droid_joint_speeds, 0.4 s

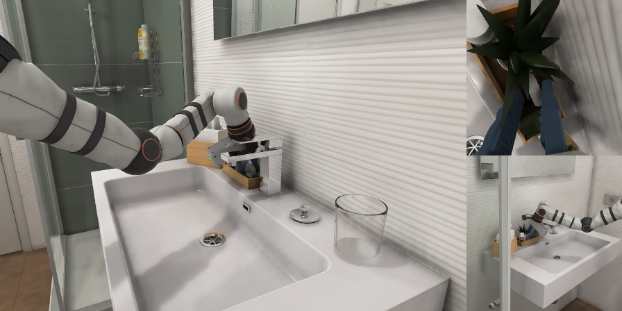R joints 47 18 61 7 -83 128, 601 -387 902, 42 -16 -89, 59 -70 40, 30. Torso joints 753. Camera -190 -595 1170, 91 31 -28, 32 -95 -1

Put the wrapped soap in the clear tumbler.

[0.00, 0.00, 0.00, 0.00, 0.00, 0.00, 0.92, 0.000]
